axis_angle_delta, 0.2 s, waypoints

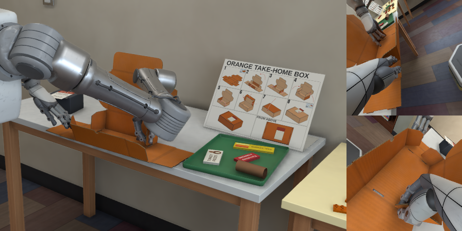R 636 -145 789, 4 -25 -97, -2 97 -25, 0, tips 17 42 133, 24 56 131, 6 57 130, -13 121 130. L 488 242 797, -5 13 -99, -34 93 14, 39, tips 30 -105 101, 29 -155 104, 5 -165 110, -18 -156 106. Base. Camera -625 -1091 1394, 79 53 -31, 57 -82 4

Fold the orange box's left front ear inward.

right position: -0.3 -0.3 -1.4; rotation: -0.85 0.52 -0.05 4.2; thumb: 0.4 1.9 -0.8; index: -0.1 -0.4 -0.2; middle: 0.0 -0.9 -0.5; ring: -0.1 0.0 0.0
left position: 1.8 -2.8 0.4; rotation: -0.30 -0.74 0.60 0.3; gripper: 4.0; thumb: 0.0 0.0 0.0; index: 0.0 0.0 0.0; middle: 0.0 0.0 -0.1; ring: -0.1 -0.1 -0.1
base: 0.0 0.0 0.0
